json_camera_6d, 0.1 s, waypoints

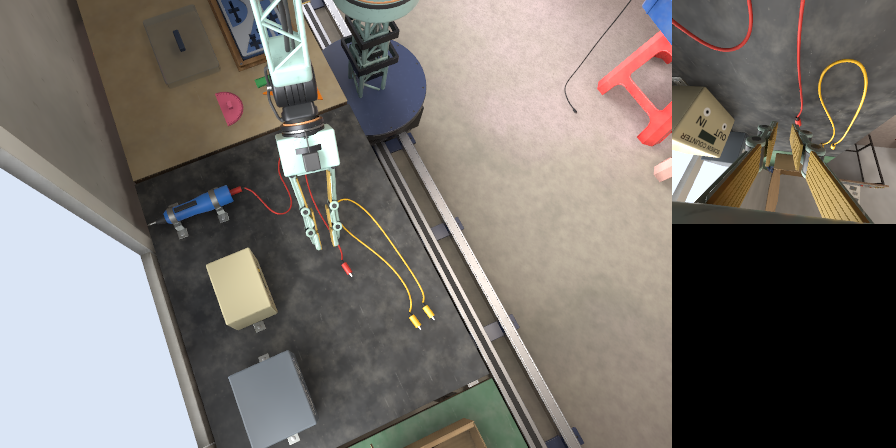R -25 27 1017, 18 91 37, 97 -23 10, 26. Camera 1045, 0 -33 -94
{"arm": {"position": [-0.025, 0.027, 1.017], "rotation": [-0.171, -0.342, 0.924, 0.969, -0.227, 0.096], "gripper": 0.026}}

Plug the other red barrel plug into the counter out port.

{"arm": {"position": [0.003, 0.056, 1.016], "rotation": [-0.335, -0.266, 0.904, 0.847, -0.504, 0.166], "gripper": 0.026}}
